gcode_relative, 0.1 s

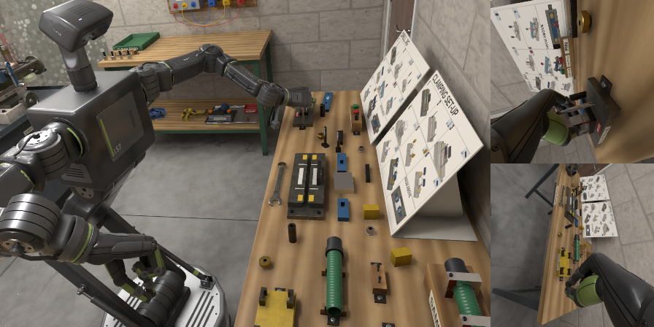R 453 -450 201, 35 -20 -91, 40 91 -4, 0, tips 14 37 124, 18 48 125, 6 44 68, -10 41 60, -22 40 55. L 483 578 60, -11 85 -52, -99 -14 -3, 14, tips 14 -33 124, 23 -61 125, 6 -62 125, -10 -43 56, -22 -42 50. Base. Camera 795 -768 703, -34 77 -54, 94 33 -12

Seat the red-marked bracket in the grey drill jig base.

T2 G91 G1 X0.0 Y0.0 Z0.0 A0.0 B0.0 C0.0 S0.0
T2 M100 (thumb) -1.0 4.0 3.0
T2 M100 (index) 0.5 -2.6 1.8
T2 M100 (middle) 0.0 -2.0 2.0
